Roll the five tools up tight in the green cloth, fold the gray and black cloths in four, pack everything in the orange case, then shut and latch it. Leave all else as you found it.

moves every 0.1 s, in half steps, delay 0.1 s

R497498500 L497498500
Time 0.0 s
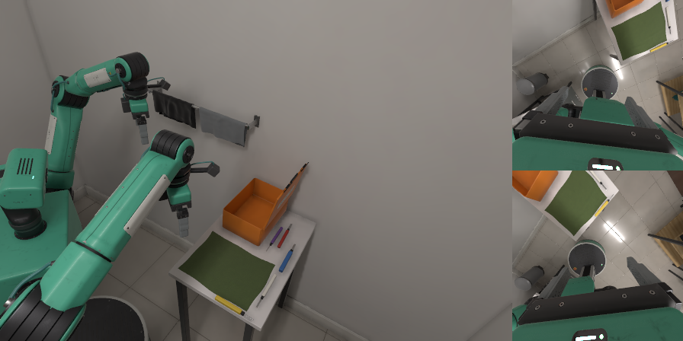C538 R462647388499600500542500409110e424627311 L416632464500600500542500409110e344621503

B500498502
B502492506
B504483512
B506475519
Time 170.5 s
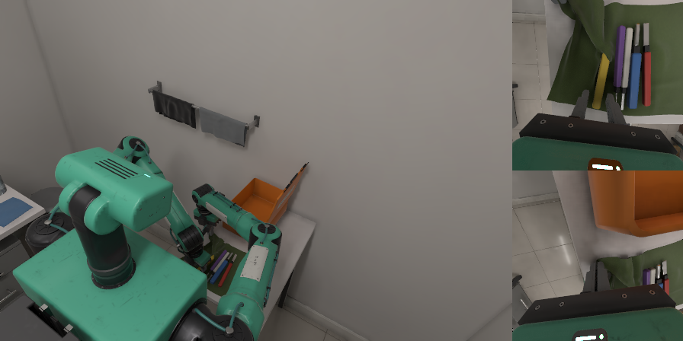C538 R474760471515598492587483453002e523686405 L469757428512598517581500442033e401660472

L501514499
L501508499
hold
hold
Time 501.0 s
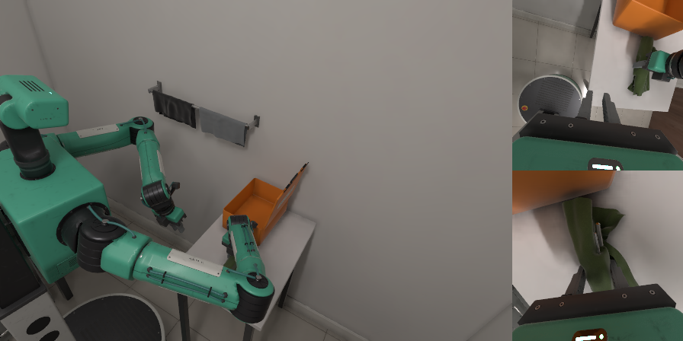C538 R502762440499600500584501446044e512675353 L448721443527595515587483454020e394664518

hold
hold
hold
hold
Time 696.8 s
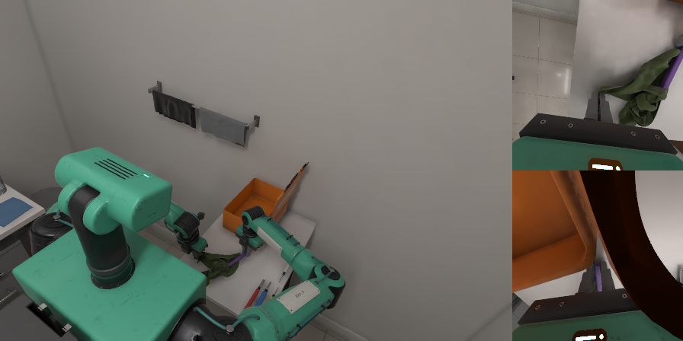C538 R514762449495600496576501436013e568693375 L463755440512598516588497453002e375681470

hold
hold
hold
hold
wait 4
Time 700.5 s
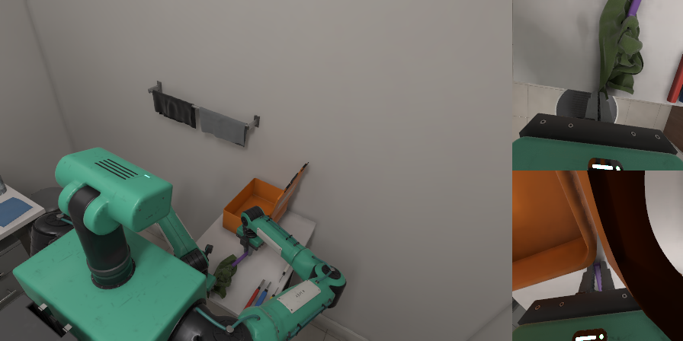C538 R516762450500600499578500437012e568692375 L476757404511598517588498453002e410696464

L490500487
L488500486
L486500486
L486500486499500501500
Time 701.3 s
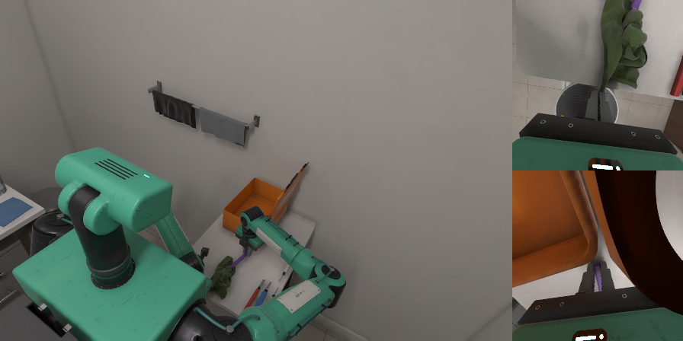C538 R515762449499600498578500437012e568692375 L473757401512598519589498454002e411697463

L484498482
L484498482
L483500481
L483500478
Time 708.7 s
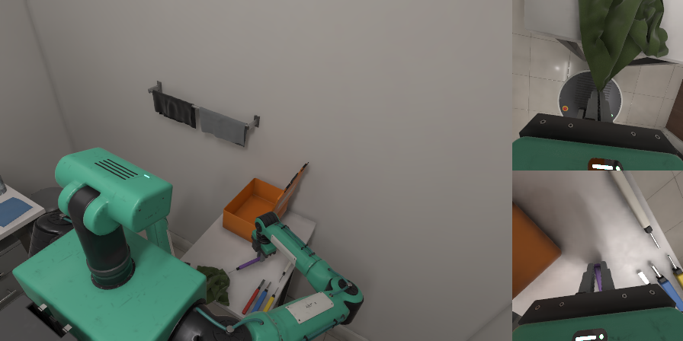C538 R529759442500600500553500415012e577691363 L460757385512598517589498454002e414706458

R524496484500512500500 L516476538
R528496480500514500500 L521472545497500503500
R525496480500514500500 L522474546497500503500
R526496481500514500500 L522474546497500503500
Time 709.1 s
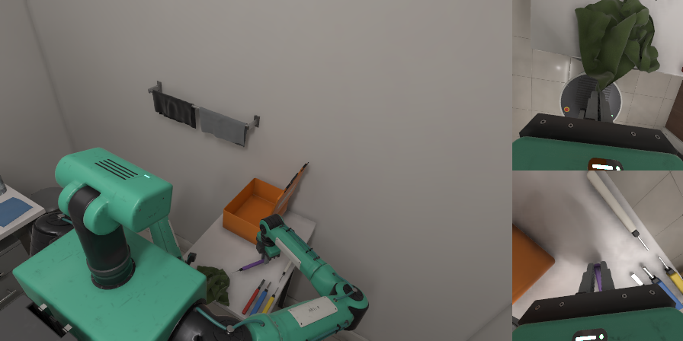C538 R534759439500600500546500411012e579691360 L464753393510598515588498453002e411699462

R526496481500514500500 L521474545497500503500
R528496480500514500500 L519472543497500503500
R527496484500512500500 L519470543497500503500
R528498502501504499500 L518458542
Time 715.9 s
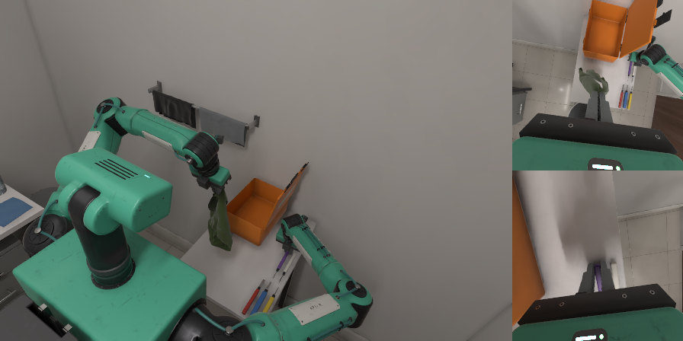C538 R559762456510598518588500453012e581687359 L482658432518593533588500453002e397620465

hold
hold
hold
hold
hold
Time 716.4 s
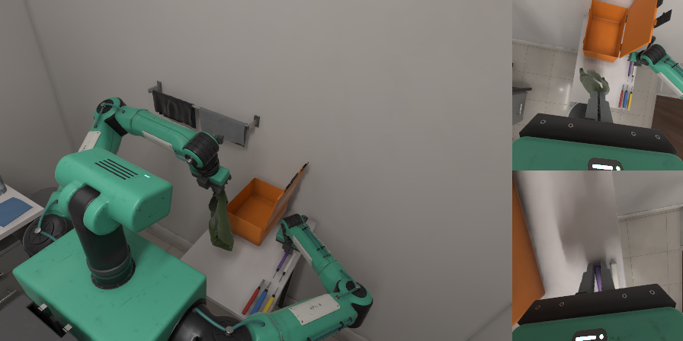C538 R559762456510598518588500453012e581687359 L482658432518593533588500453002e397620465

hold
hold
hold
hold
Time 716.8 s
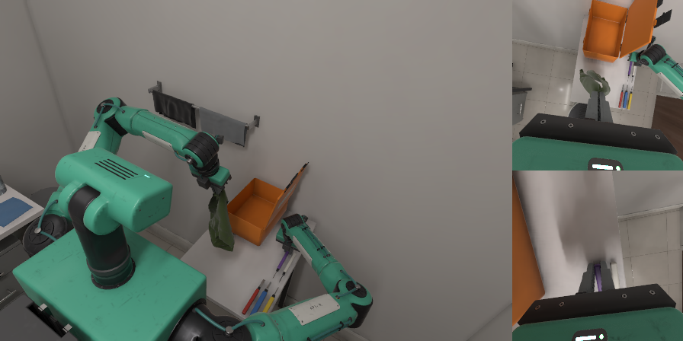C538 R559762456510598518588500453012e581687359 L482658432518593533588500453002e397620465

hold
hold
hold
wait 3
R500498500503500500510
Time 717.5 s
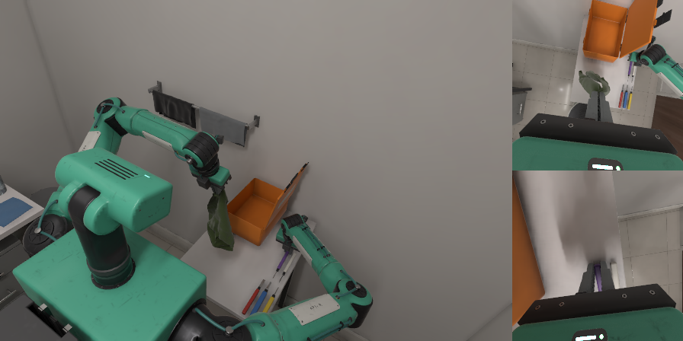C538 R559762456510598518588500453012e581687359 L482658432518593533588500453002e397620465

R499496499503498500507
R494482492
R493464485501500499500
R490456482
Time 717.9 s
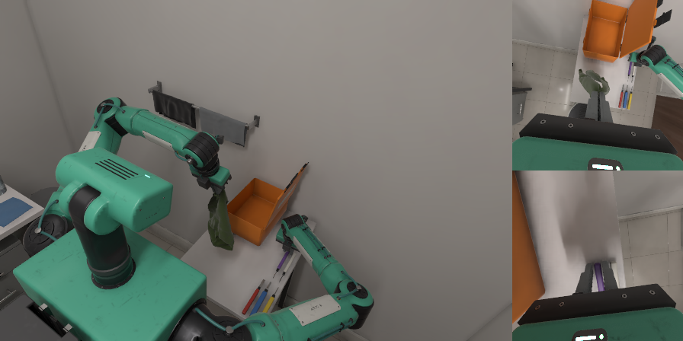C538 R559761455509598519589500454019e582686358 L483659432518593533588500453002e397620465

R488460480500498500503
R487468473500488503500
R485476464500478506500
R485480461502474507500
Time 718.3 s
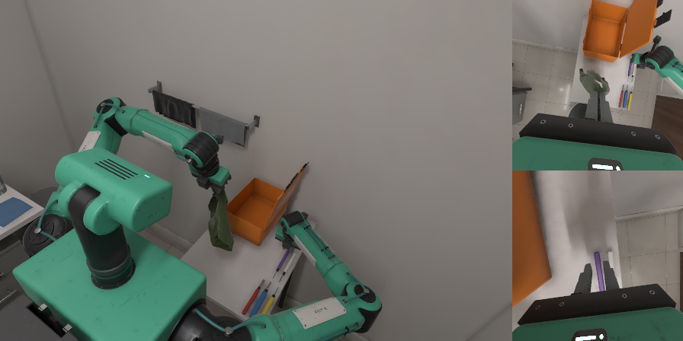C538 R557753451508598520590501457022e585683354 L482658432518593533588500453002e397620465

R484480459502474507503e518488464
R484480459500474508500
R484480459500472508500
R484482459502472507500
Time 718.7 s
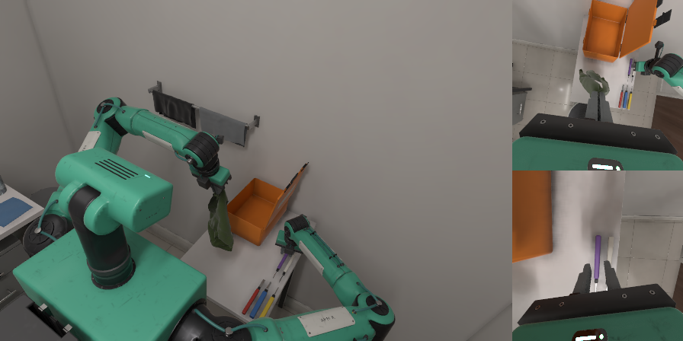C538 R554749442499598522597507476025e589681345 L482658432518593533588500453002e397620465

R485480461502474507503
R482480461499474507500
R482480461499472507500
R484480459502472507500
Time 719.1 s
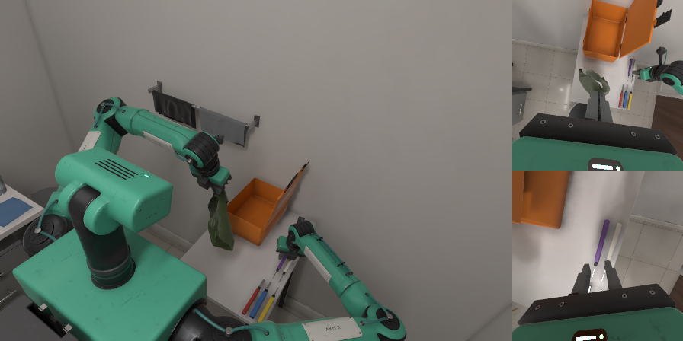C538 R550745433489597521599512496028e592679337 L483658432518593533588500453002e397620465

R484480462503474508504
R485482472507476507500
R487484482514476505500
R487484488519474507500e506496467
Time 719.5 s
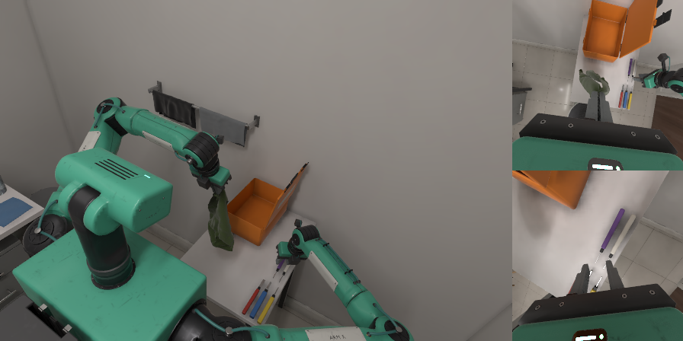C538 R547741426479596521597517517032e594678329 L483658432518593533588500453002e397620465

R486484489519474507505
R486484489519476507500
R487484488520476508500
R487484488520476508500
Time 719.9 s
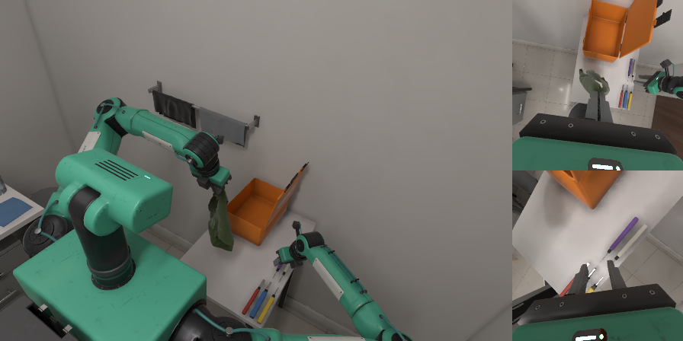C538 R545737423470591529591518538037e595678321 L483658432518593533588500453002e396620465

R486482489519476507504
R487482488519476507500
R487484488519474507500
R487484488519474507500
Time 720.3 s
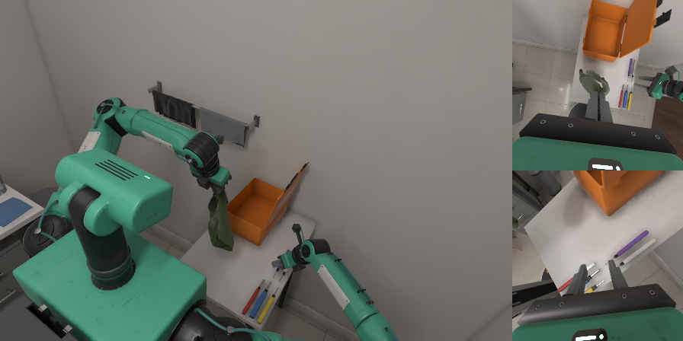C538 R542734421459584536581516557041e596678314 L483658432518593533588500453002e397620465

R484484488519476507504
R484484488519476507500
R486482489520474508503
R486484489520474508500
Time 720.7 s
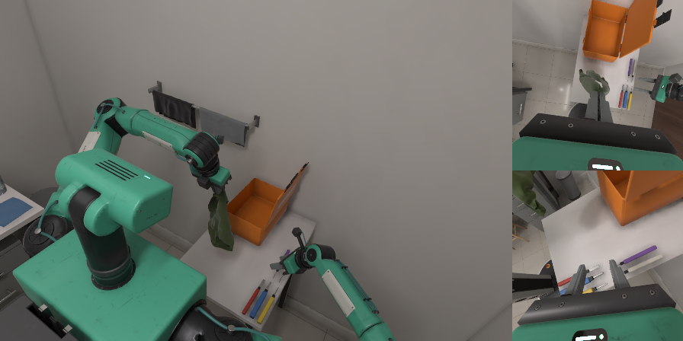C538 R540731418447576538568510573045e595679309 L483658432518593533588500453002e397620465

R487484488519476507500
R487484488519476507500e498504493
R486484489516478507500
R490490493510486504500
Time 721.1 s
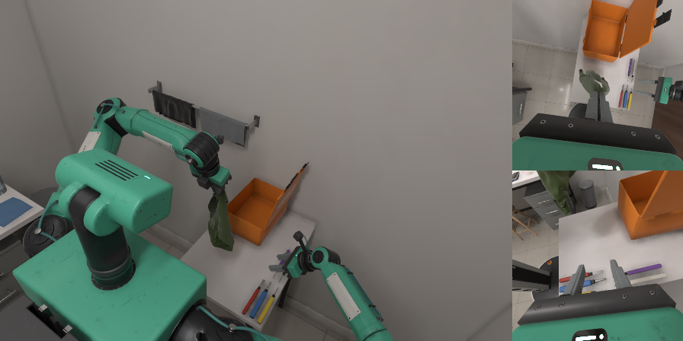C538 R537728416436567537552502585048e595681306 L483658432518593533588500453002e397620465

R494496497504494501503
hold
hold
hold
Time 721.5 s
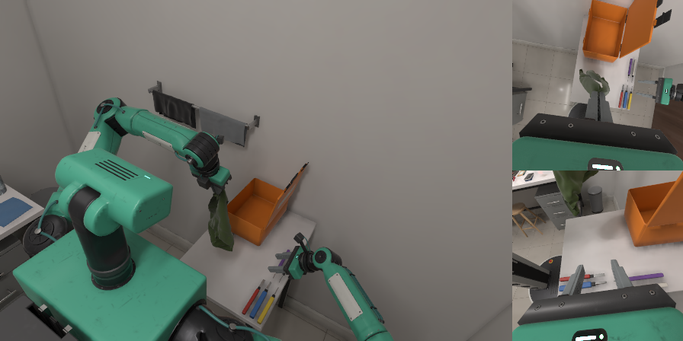C538 R536727415432564536546499589051e595681305 L483658432518593533588500453002e396620465

hold
L497522500499502501500
L497546500496502502500
L499556501494500503500
L497554503494500503500
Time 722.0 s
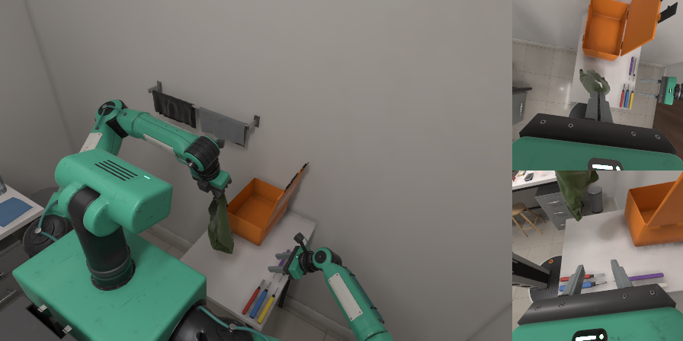C538 R536726415432564536546499589051e595681305 L483664432517593531588500452002e397623466

L499554501494500503500
L499554501494500503500
L497556500494500503500
L497554500494500503500
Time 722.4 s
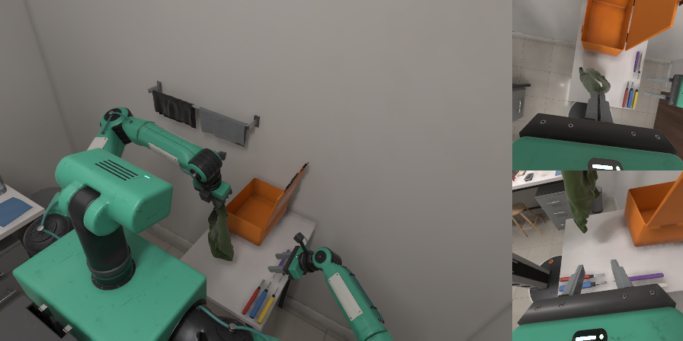C538 R536726415432564536546499589051e595681305 L483676433515595527588500452002e398631468

L499554501494500503500
L499554501494500503500e500530508
L499554501494500503500e502530507
L499552501493500502500e499534507
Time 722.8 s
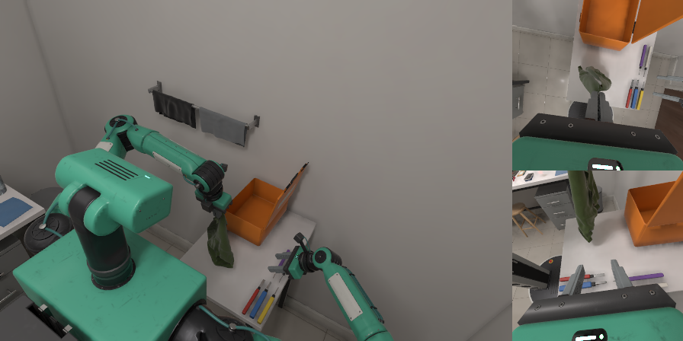C538 R536726415432564536546499589051e595681305 L483689434512597523588501453002e399638470

L499554501494500503500
L497550503496500502500
L497530500497500500500
hold
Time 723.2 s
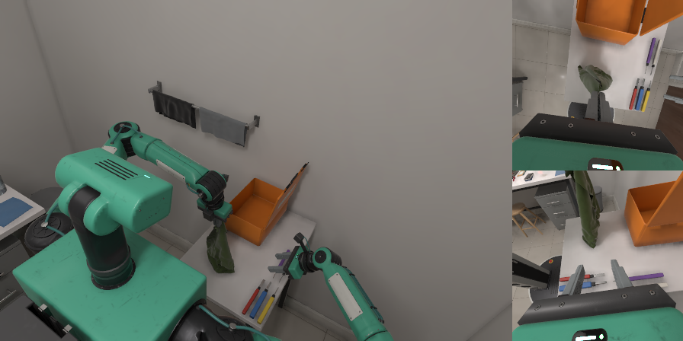C538 R536727415432564536546499589051e595681305 L484701435510598519588500453002e399645472

hold
L497498500
hold
hold
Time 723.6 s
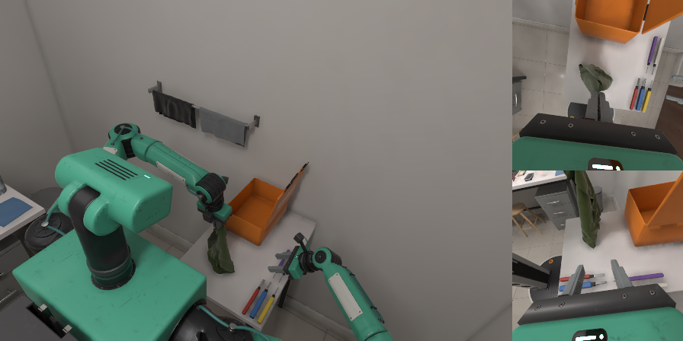C538 R536726415432564536546499589051e595681305 L484702434510598518588500453002e399646472

L497498500
L497498500
hold
L497498500
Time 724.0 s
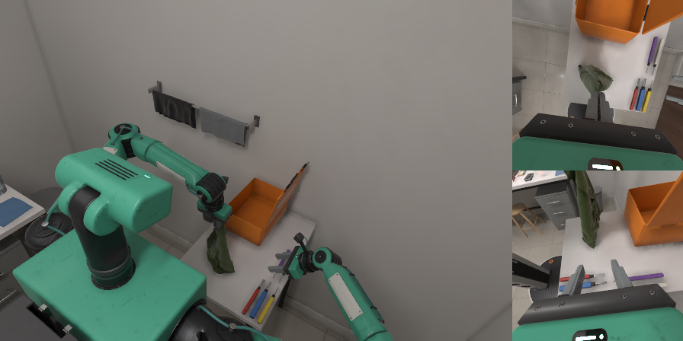C538 R536727415432564536546499589051e595681305 L484702435510598518588500453002e399646472

hold
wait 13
L509496514
L522496529503500500500
L528496535504500498500
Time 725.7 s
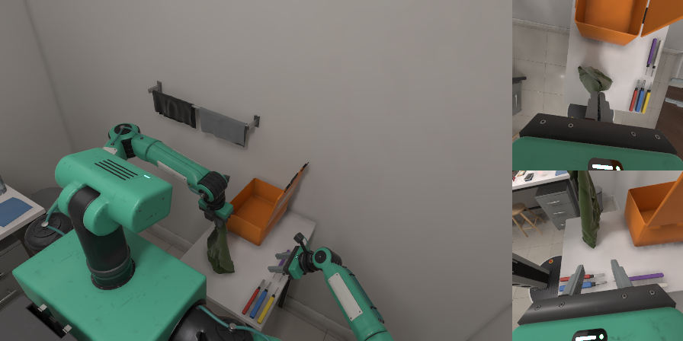C538 R536726415432564536546499589051e595681305 L485702437510598519588500453002e399646472

L528494535
L525494535503498497500
L520498531
L507512510
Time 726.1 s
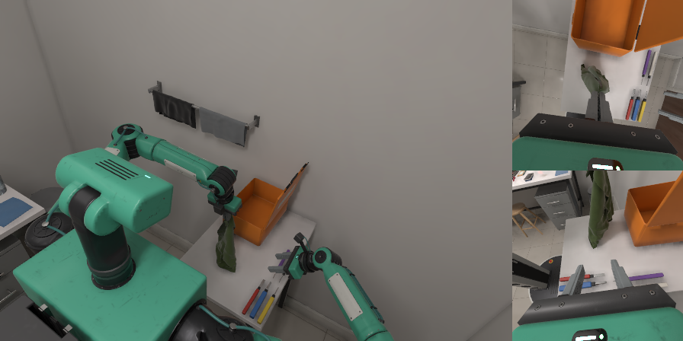C538 R536727415432564536546499589051e595681305 L492701445511597521588500453002e401646471

L494528489501500499500
L487536479
L484536479
L485536481
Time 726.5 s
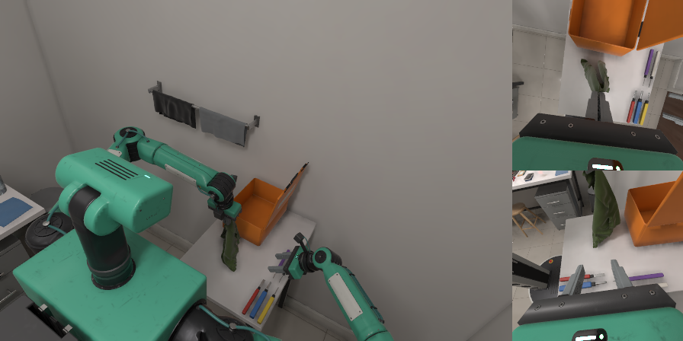C538 R536727415432564536546499589051e595681305 L491708443511597522588500453002e402649472

L485536478
L484538471
L479542467499500501500
L477544464
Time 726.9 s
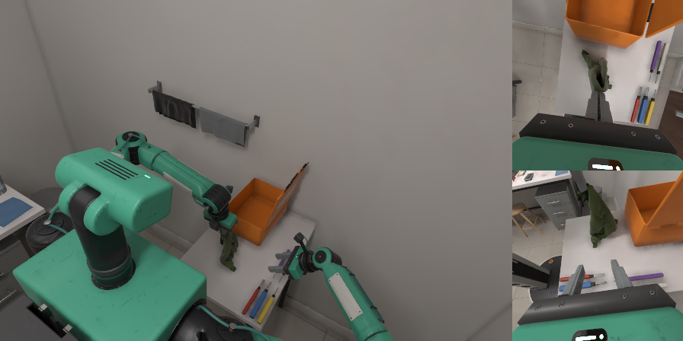C538 R536727415432564536546499589051e595681305 L488716438511597521588500453002e402654472

L478542462497500500500
L478542462
L478544462e506524500
L479544464499502501500e510524498
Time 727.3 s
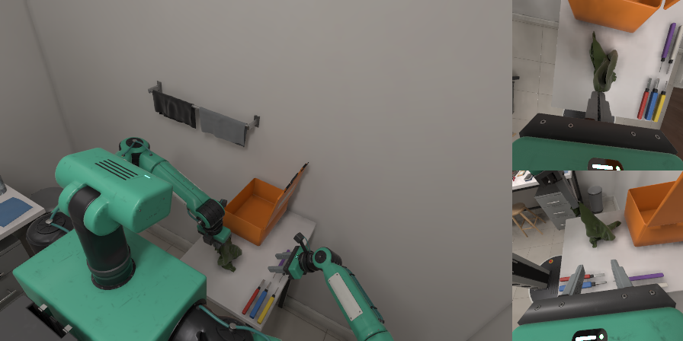C538 R536726415432564536546499589051e595681305 L484726430511597520589500454002e403660472

L478542465e507528498
L477542464497500500500e506530497
L478542462
L477538461499500501500
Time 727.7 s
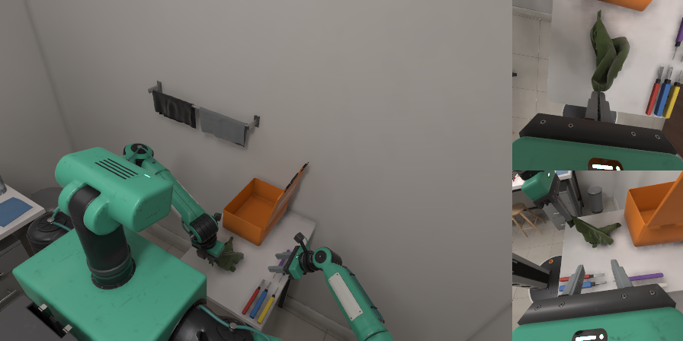C538 R536727415432564536546499589051e595681305 L480736422510598519588500453002e405666471

L477530461499500501500
L475530460
L475530460497500500500
L475530460
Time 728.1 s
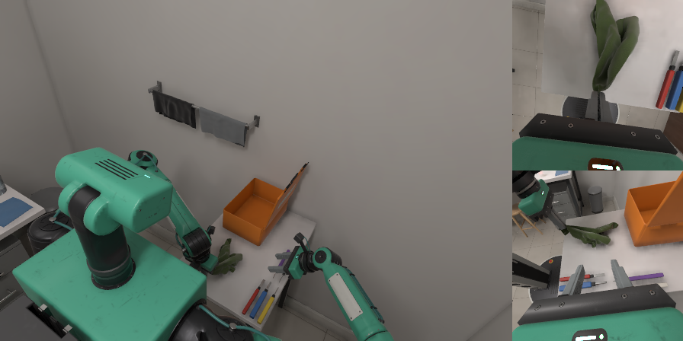C538 R536727415432564536546499589051e595681305 L475744413510598518588500453002e408672470

L477530461499500501500
L478528459499500501500
L478528459
L476530458499500501500
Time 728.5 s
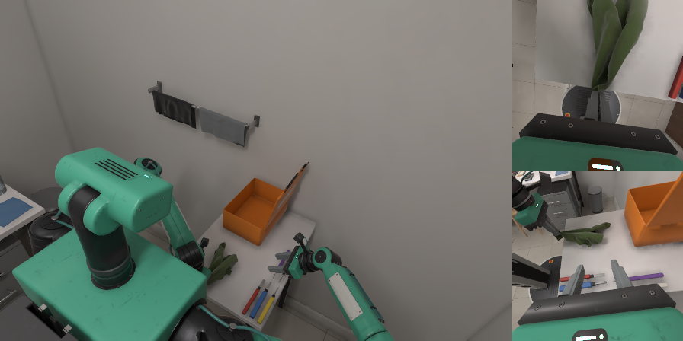C538 R536727415432564536546499589051e595681305 L471751404509598516588500453002e411679468

L475528462
L485516478497500500500
L494504492
hold
